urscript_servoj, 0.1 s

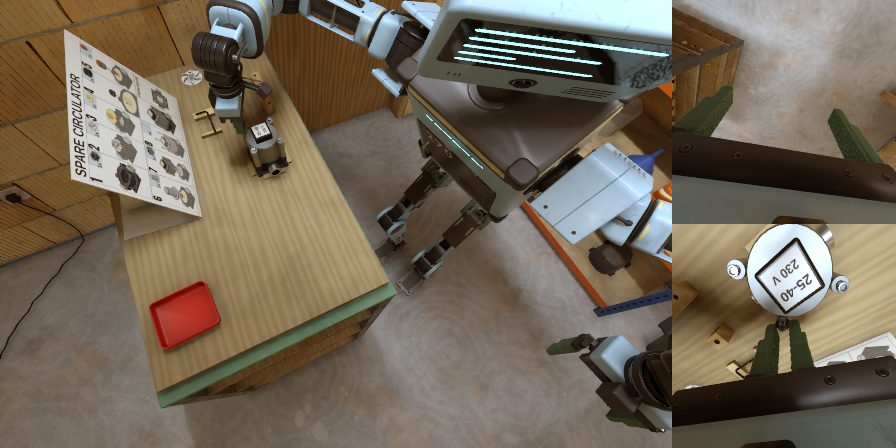R joints 139 66 -102 103 -79 96 -109, 479 -383 147, 0 0 -100, 56 83 0, 13. L joints 59 113 -13 121 118 -98 24, 307 463 231, 0 0 -100, 0 100 0, 110. Torso joints 410. Base. Camera 646 215 838, -26 -32 -91, -81 59 3
servoj([2.4204, 1.1432, -1.7879, 1.7927, -1.3821, 1.6703, -1.9087]) # right
rq_move(224) # right
servoj([1.0328, 1.9788, -0.2219, 2.1111, 2.0651, -1.7065, 0.4125]) # left
rq_move(0) # left
set_torso([0.410])
set_base([0.000, 0.000, 0.0000])

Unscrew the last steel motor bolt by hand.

servoj([2.4771, 1.1460, -1.8453, 1.7993, -1.3656, 1.6560, -1.3982]) # right
servoj([1.0366, 1.9823, -0.2163, 2.1082, 2.0704, -1.7105, 0.4106]) # left
set_torso([0.407])
set_base([0.000, 0.000, -0.0003])
